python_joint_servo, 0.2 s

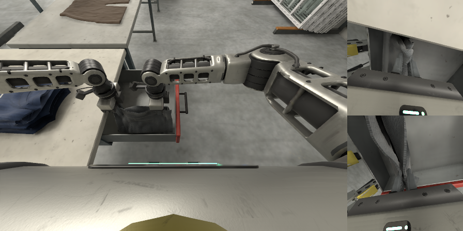R joints 72 4 -97 86 74 -82 -5, 368 61 778, -4 0 -100, 100 0 -4, 10. L joints 80 57 -107 113 77 -71 149, 368 239 777, -5 0 -100, 100 0 -5, 14. Torso joints 375. Base. Head 0 62. Camera 104 0 1229, 47 0 -88, 0 -100 0
right.servo_j([1.256, 0.062, -1.686, 1.509, 1.298, -1.423, -0.085])
right.gripper.move(0.010)
left.servo_j([1.403, 0.988, -1.870, 1.969, 1.343, -1.231, 2.604])
left.gripper.move(0.014)
torso.move(0.375)
base.move(0.000, 0.000, 0.000)
head.move(-0.001, 1.082)

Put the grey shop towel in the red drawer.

right.servo_j([1.239, 0.048, -1.683, 1.431, 1.316, -1.410, -0.148])
right.gripper.move(0.006)
left.servo_j([1.384, 0.949, -1.866, 1.893, 1.370, -1.224, 2.560])
left.gripper.move(0.008)
